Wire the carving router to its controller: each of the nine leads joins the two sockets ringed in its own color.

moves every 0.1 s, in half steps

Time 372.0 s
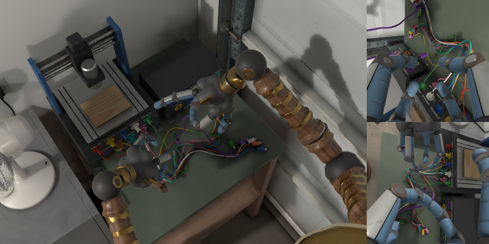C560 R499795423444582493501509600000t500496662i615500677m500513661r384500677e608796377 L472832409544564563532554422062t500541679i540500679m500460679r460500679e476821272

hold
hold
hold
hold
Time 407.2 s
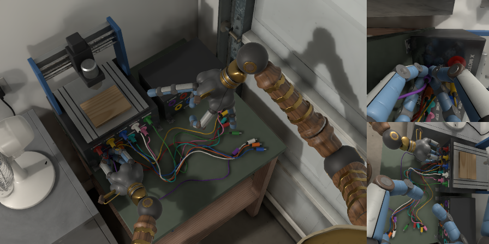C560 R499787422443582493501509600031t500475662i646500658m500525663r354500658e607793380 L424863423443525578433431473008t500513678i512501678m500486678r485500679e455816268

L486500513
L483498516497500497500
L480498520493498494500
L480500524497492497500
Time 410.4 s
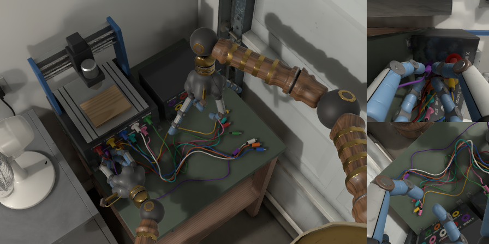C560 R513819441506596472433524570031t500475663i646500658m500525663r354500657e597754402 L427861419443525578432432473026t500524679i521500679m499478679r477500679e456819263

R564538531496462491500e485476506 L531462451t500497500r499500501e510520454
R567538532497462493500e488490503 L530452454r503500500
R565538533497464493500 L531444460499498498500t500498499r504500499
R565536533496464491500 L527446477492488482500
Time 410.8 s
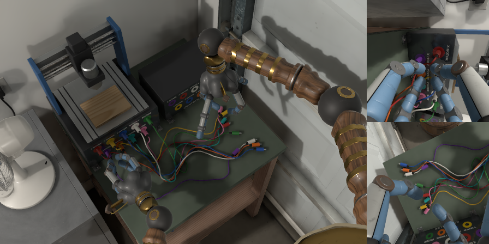C560 R528828449519594472417531547031t500475663i646500658m500525663r354500657e596751402 L434850410443528577431433473021t500520679i521500679m500479679r478500680e460824252

R561534530499466492500 L525456498482480464500
R539522518500478496500 L526460508476476456500
L530460509475474454500
R500498496 L532456508475474454500t500501500
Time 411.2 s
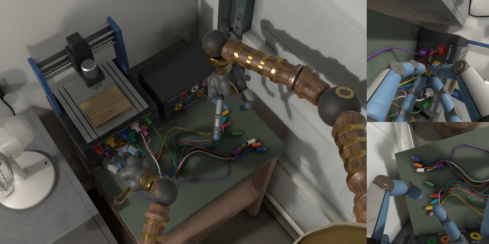C560 R535832452525593474413533535031t500475663i646500658m500525663r354500657e596752402 L440843411444558560418453469021t500520679i521500679m500479679r479500679e457818265

L529456507475474452500
L526456504477472453500
R498496496 L525458502478470455500
L523460498479468457500
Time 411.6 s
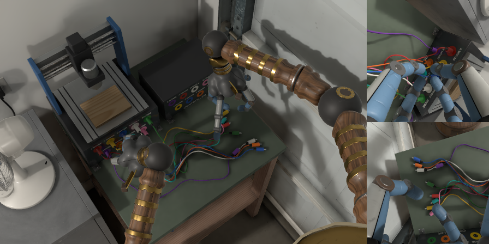C560 R535832452525593474413533536031t500475663i646500658m500525663r354500657e597752402 L446836411458583537413476456022t500521679i521500679m500479679r479500679e455807283

L524460494480466461500
L521460488485462465500
L518462481487458471500
L517464473489452474500
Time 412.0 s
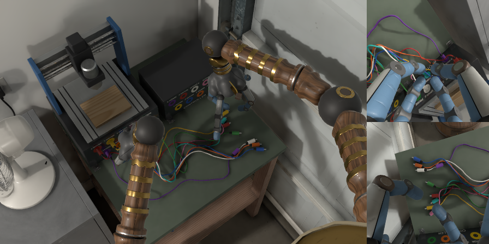C560 R535832452525593474413533536031t500475663i646500658m500525663r354500657e597752402 L450828407472594518426490434022t500521679i521500679m500479679r479500679e457798296

L512468468491450480500
L509474470494458485500
L507480475494466492500e499480518
L506482480495470493500e460462513
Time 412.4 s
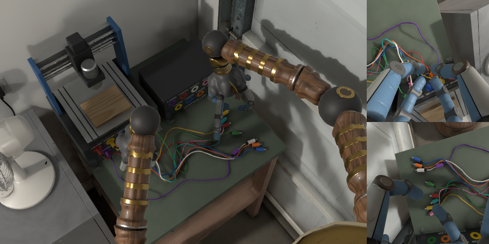C560 R535832452525593474413533536031t500475663i646500658m500525663r354500657e597752402 L453823402478597506448493415022t500521679i521500679m500479679r479500679e459794300

L506482478497470493500e424442507
L504480470496460491500e410426505
L508480464495450489500e420424507
L513484466495444489500e444438507
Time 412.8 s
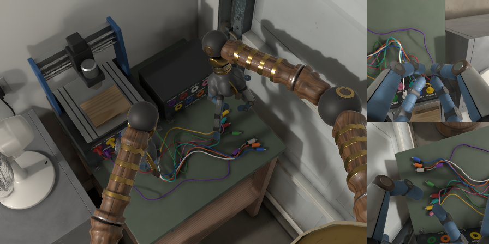C560 R535832452525593474413533536031t500475663i646500658m500525663r354500657e597752402 L455820395482598497478493403022t500521679i521500679m500479679r479500679e442781301

L521488473497442488500e468458507
L530494484501444488500e488480507
L537502495504444489500e494486507
L545514504506444489500e495482509
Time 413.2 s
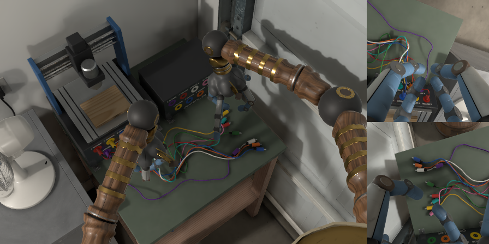C560 R535832452525593474413533536031t500475663i646500658m500525663r354500657e597752402 L463820393492599493520495402022t500521679i521500679m500479679r479500679e437776301

L550520515510444489500e495480509
L559528524513444490500e500482511
L560532526514448492500e514500511
L538520516509468496500
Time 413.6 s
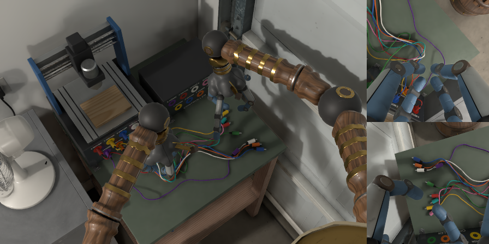C560 R535832452525593474413533536031t500475663i646500658m500525663r354500657e597752402 L475826398499600499556500417022t500521679i521500679m500479679r479500679e438774303

hold
L499498498
hold
hold
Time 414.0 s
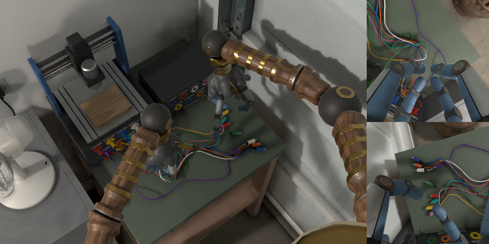C560 R535832452525593474413533536031t500475663i646500658m500525663r354500657e597752402 L475826399499600500558500418022t500521679i521500679m500479679r479500679e438775303

hold
L501500497
hold
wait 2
Rt500496503i498500501m500504502r502500501
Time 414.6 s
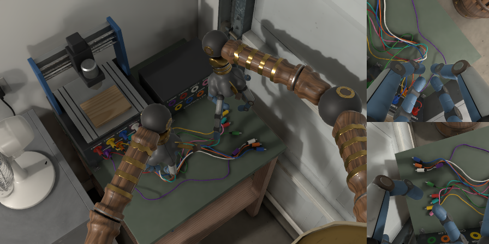C560 R535832452525593474413533536031t500475663i646500658m500525663r354500658e597752402 L475826399499600500557500418022t500521679i521500679m500479679r479500679e438775303

Rt500480513i490500508m500521512r510500508
Rt500454519i478500515m500545518r522500515
Rt500434514i470500518m500565514r530500518
Rt500441503i474500514m500559504r526500514
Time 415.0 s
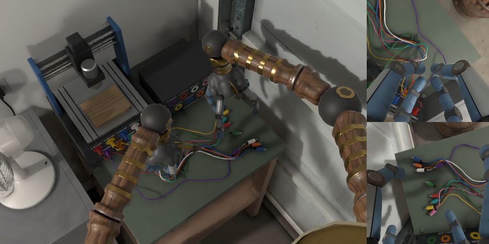C560 R535832452525593474413533536146t500415683i620500675m500581683r380500674e597752402 L475826399499600500557500418022t500521679i521500679m500479679r479500679e438775303

Rt500463496
Rm500519496
hold
Rt500498499i499500500r501500500
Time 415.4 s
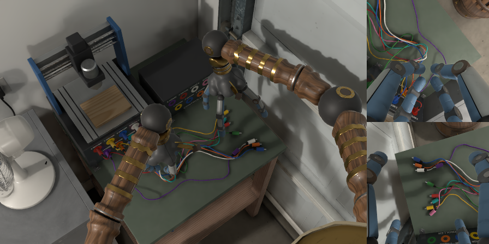C560 R535832452525593474413533536195t500390679i610500679m500608679r390500679e597752402 L475826399499600500557500418022t500521679i521500679m500479679r479500679e438775303

Lt500501501i502500501m500499501r499500500
Rm500501500 Lt500515505i522500507m500485505r478500507
Lt500541508i557500508m500455508r436500508
Lt500569503i596500493m500433504r399500491
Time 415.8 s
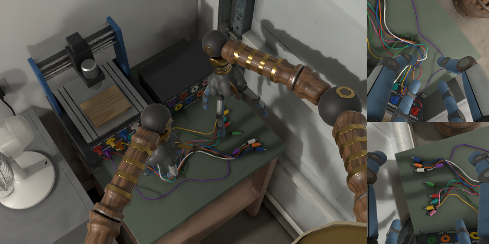C560 R535832452525593474413533536195t500389678i610500679m500610679r390500679e597752402 L475826399499600500557500418080t500551686i559500688m500451686r437500689e438775303

Rt500501501 Lt500560498i598500474m500434497r409500477
Lt500543493i566500473m500452492r444500476
Lt500522494m500474493r476500485
Lt500512496i513500490r485500488
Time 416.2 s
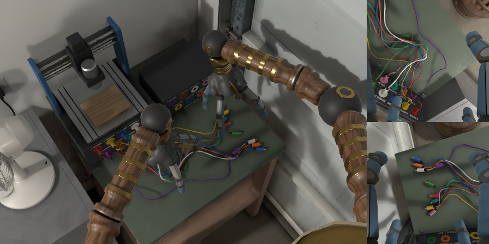C560 R535832452525593474413533536195t500390679i610500679m500610679r390500679e597752402 L475826399499600500557500418195t500607680i642500661m500392680r363500665e438775303

Lr490500492
Rt500501500i498500500m500498500r501500500 Lt500498499m500500499
R497498499t500507500i493500500m500493500r507500500 L497498499t500484499m500507499
R496498502t500511500i489500500m500488500r512500500 L496498502t500486500m500511500
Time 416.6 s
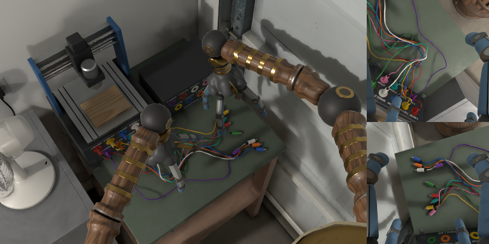C560 R535832453525593474413533536189t500395680i604500679m500604679r396500679e596752402 L475826399499600500557500418183t500599679i645500659m500396679r354500658e438775303

R496498502t500510500i489500500m500489500r511500500 L496498502t500490500m500511500
Rt500508499i490500499m500489499r511500499 Lt500495500m500511500
Rt500505499i490500499m500489499r511500499 Lt500496500m500510500
R500496496t500505500i489500500m500489500r511500500 Lt500496500m500510500
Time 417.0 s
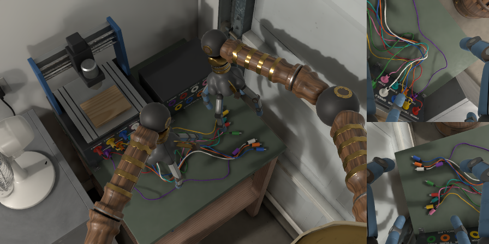C560 R535832453525593474413533536163t500406679i590500679m500589679r411500679e595752402 L475826400499600500557500418162t500591679i645500659m500410679r354500658e439774303

Rt500506500i488500500m500487500r512500500 Lt500494500m500511500
Rt500508500i487500500m500487500r513500500 Lt500493500m500511500
Rt500509500i488500500m500488500r512500500 Lt500492500m500511500
R498498496t500509500i488500500m500488500r512500500 L498498496t500493500m500511500
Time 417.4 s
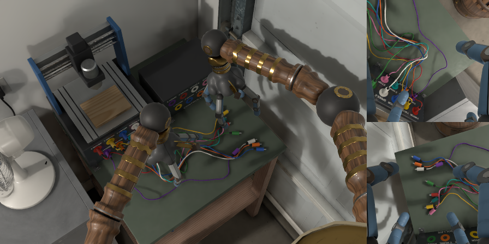C560 R535832453525593474413533536138t500416679i575500679m500574679r426500679e595752402 L475826400499600500557500418139t500582679i645500659m500423679r354500658e439775303

R494498496t500509500i488500500m500488500r512500500 L498498495t500493500m500511500 B500500498
R490496493500498500500t500509500i488500500m500488500r512500500 L494498492502498499500t500493500m500512500 B501501496
R488496492t500510500i488500500m500488500r512500500 L491498489500496500500t500492500m500512500 B502502494
R484498494500496500500t500510500i488500500m500488500r512500500 L488498488500496500500t500492500m500512500 B502503493
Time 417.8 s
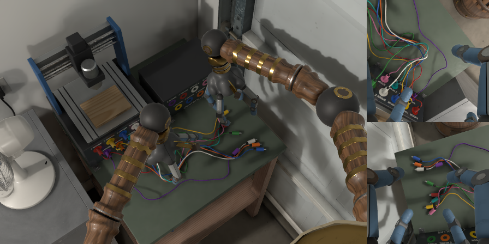C560 R535832453525593474413533536111t500428679i560500679m500559679r440500679e595752402 L475826400499600500558500418116t500573679i645500659m500437679r354500658e438775303

R480498494t500511500i488500500m500488500r512500500 L487500486t500491500m500512500 B502503491
R476498491500496500500t500512500i488500500m500488500r512500500 L486500482500496500500t500489500m500513500 B502503489
R476496491502496499500t500512500i488500500m500488500r512500500 L483496481500494500500t500488500m500513497 B503503488
R472498491502494499500t500512500i490500500m500495500r506500500 L481496482500494500500t500488500m500513492 B504504487
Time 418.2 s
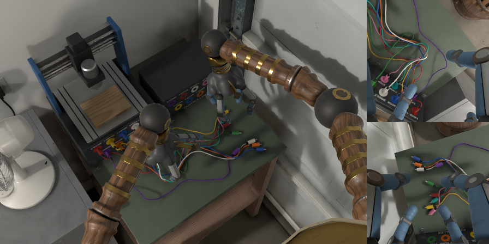C560 R535832453525593474413534536082t500444679i546500679m500545679r455500679e594751401 L475826400500600500558501418086t500559679i645500659m500453678r354500658e436777304

R467498490500494500500t500512500i495500500m500495500r505500500e454492500 L480498480500494500500t500487500m500512489 B504505486
R465498489500494500500t500513500i496500500m500497500r504500500 L477500477500494500500t500487498m500511487 B504505484
R462496488500492500500t500502499i496500499m500496499r504500499 L473500475500494500500t500487492m500512491 B504505483
R462496488500492500500t500504498i490500497m500490497r510500497 L475498474500492500500t500488488m500511495 B504505482
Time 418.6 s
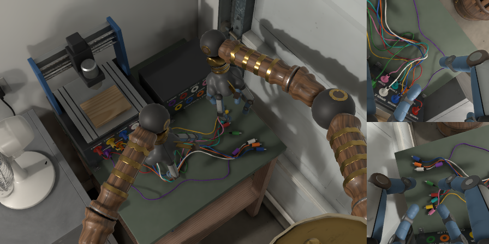C560 R534832453526593474413534535067t500454678i540500678m500541678r460500678e592750400 L474826400500600501558501418053t500541674i645500659m500469664r354500658e433780306

R459496487500492500500t500504500i500499500m500499500r501500500 L475498472500492500500t500489487m500510499e481504482 B505506480
R457496486500492500500t500505499i496500499m500496499r504500499 L474498470500492500500t500488492m500512500 B505506479
R453498488500492500500t500508498i491500497m500492497r509500497 L470498472498492501500m500505500 B505507479
R452498486502492499500t500499501i503500501m500503501r497500501 L469500470497492499500t500494499m500506500 B505507479
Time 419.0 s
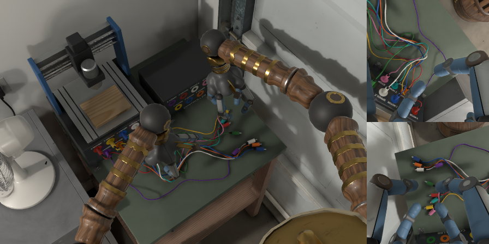C560 R534832453526593473413534536052t500462677i532500676m500533676r467500676e589750397 L475826399499600500558501418029t500528663i645500659m500479663r354500658e429782309

R452498484503492501500t500499502 L468498468499492498500t500496499m500504499 B506507477
R450498485501490502500 L467498469500490500500t500496499 B506507476
R450498487500490500500e439492496 L468498468500490500500t500496500 B506507476
R448498486500490500500e437490497 L468500468500490500500t500495500 B506507477
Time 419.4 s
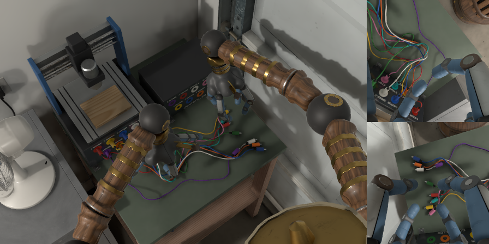C560 R534832453526593474413534536061t500460679i540500679m500540679r460500679e587749395 L475826399500600501558500418020t500523663i645500659m500483663r354500658e425786312

R448496486500490500500 L466498467498490501500t500495500 B506507476
R450498485500490500500i501500500 L466498467498490501500t500495500e481506476 B506508476
R450498485500490500500 L468498468500490500500t500498499i500500499m500504498e480508474 B506508476
R448498486502492499500 L468498466500492500500t500499500i501500499m501500500e482510473 B506507476
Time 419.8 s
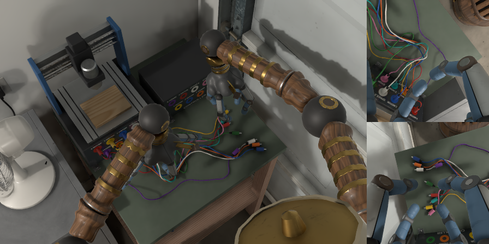C560 R534832453526593473413534535061t500460679i541500679m500540679r460500679e584748393 L475826399500600501558500418014t500518662i643500660m500485662r354500658e422789315

R450498485503492501500 L466500467498492501500t500499500i502500498 B506507476
R452498486501490502500 L469500470498490501500i505500496m500498501 B506507477
R453498488500490500500 L472498471500490500500 B506507477
R452498486500492500500 L470498472500492500500i502500498 B506507478
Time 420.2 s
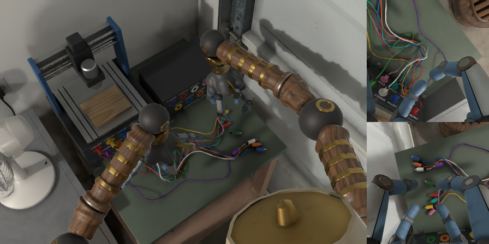C560 R534832453526593474413534536061t500460679i541500679m500540679r460500679e581748391 L475826399500600501558500418014t500517662i646500657m500483663r354500658e419793318

R455496487500492500500 L472500471498492501500e482506479 B505507478
R457498486500492500500 L473500473498492501500e477498482 B505506479
R459498487500492500500 L473498473501492502500e474496481 B505506480
R464498487501492502500 L476496476500492500500e477496482 B505505482
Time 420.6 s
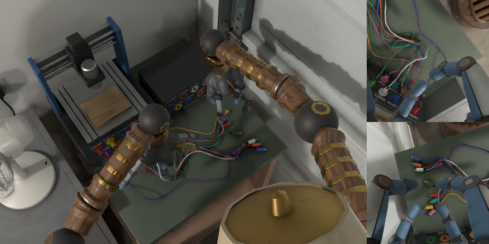C560 R534832453525593473413534536061t500460679i541500679m500540679r460500679e578748389 L474826399500600501558501418014t500517662i646500657m500483663r354500658e415794322

R465498489503492501500 L479498477500494500500e480498485 B504505482
R467498490502494499500 L480498478500494500500e481498487 B504505483
R471496489500494500500 L482498479498494501500e482496488 B504505485
R472496491500494500500 L481498482498494501500e484496489 B504504487
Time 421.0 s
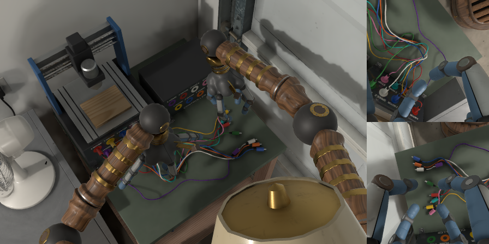C560 R534832453525593474413534536061t500460679i541500679m500540679r460500679e577747387 L475826399500600500558501418014t500517662i646500657m500483663r354500658e412794325

R474498492500496500500 L484498483500494500500e486498489 B503504488
R481498491500496500500 L486500484500496500500e487498490 B502503489
R485496491501496502500 L489498485e490496493 B502503490
R488498492501496502500 L493496488500498500500e494496496 B502503492
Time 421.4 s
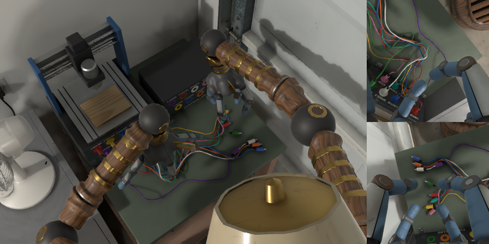C560 R534832453525593474413534536061t500460679i541500679m500540679r460500679e576747386 L475826399500600501557501418014t500517662i646500657m500483663r354500658e410794327

R490500493 L496498491500496500500e496498500 B502502494
R492500492 L495500493e496498502 B501501496
R496496495 B501501497
R500496496
